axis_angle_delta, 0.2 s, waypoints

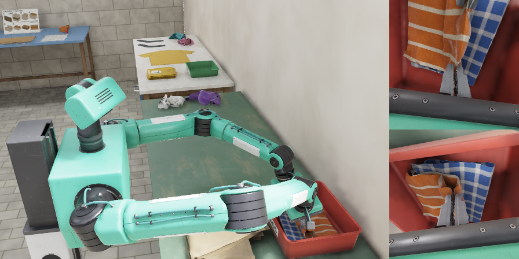R 745 -98 76, 25 26 -93, -97 0 -26, 4. L 744 11 74, 24 -14 -96, -97 1 -25, 4. Base. Camera 239 -1057 968, 12 89 -45, 99 -15 -3

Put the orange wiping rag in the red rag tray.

right position: -1.5 0.0 -1.3; rotation: 0.04 1.00 0.00 3.4; gripper: 0.2
left position: -1.5 0.0 -1.3; rotation: 0.04 0.99 -0.14 3.3; gripper: 0.2
